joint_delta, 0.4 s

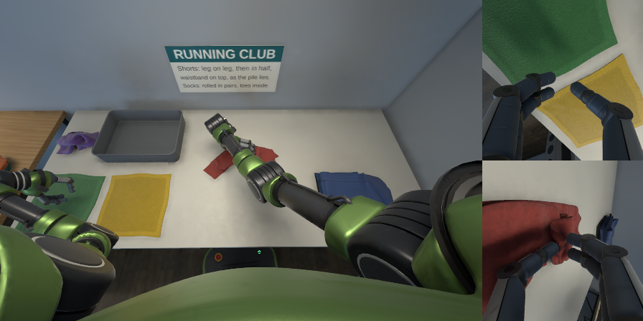R joints -26 36 48 -14 -95 129, 577 -107 836, -18 -83 -53, -11 -52 85, 10, tips 0 -14 145, 12 13 146, -12 13 146. L joints 59 27 85 44 -115 95, 407 635 928, 0 0 -100, 72 -69 0, 20, tips 0 19 145, 12 -18 147, -12 -18 147. Torso joints 631. Base. Camera 99 -4 1619, 48 -6 -88, -11 -99 0

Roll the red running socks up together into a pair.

R501496516501489496516t500492501i500508500m500508500 L500500500500500500501t500500500i500501500m500500500 B500500500
